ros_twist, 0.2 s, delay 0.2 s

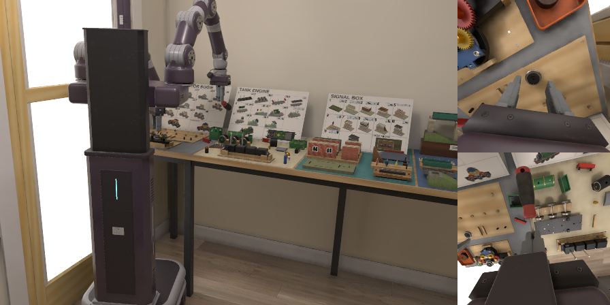R 462 -315 227, 7 -2 -100, -29 -96 0, 5. L 526 38 46, 0 0 -100, 82 57 0, 51. Base. Camera -1618 -545 507, 96 8 -26, 9 -100 3

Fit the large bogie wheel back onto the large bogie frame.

right_twist: {linear: {x: 0.000, y: 0.000, z: 0.000}, angular: {x: 0.00, y: 0.00, z: 0.00}}
right_gripper: {position: 0.000}
left_twist: {linear: {x: 0.000, y: -0.002, z: -0.073}, angular: {x: -0.02, y: 0.03, z: 0.00}}
left_gripper: {position: 0.051}
cmd_vel: {linear: {x: 0.000, y: 0.000}, angular: {z: 0.00}}
